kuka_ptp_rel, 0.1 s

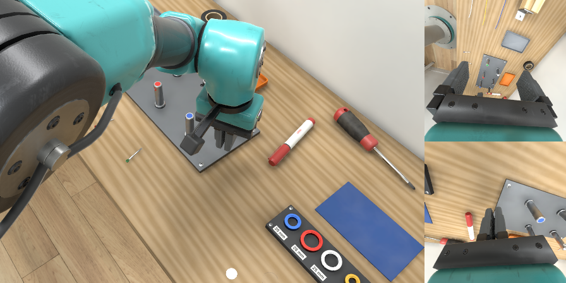R joints -18 55 85 -26 49 8, 703 -58 73, 0 0 -100, -48 88 0, 4. L joints -2 32 79 -22 72 -71, 674 358 296, 0 1 -100, 99 17 0, 94. Camera 408 -373 645, 38 45 -81, 79 -61 2

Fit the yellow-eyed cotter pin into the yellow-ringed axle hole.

R: PTP_REL {A1 0.00, A2 0.21, A3 -0.33, A4 0.05, A5 0.12, A6 -0.07}
R: GRIP(1.0)
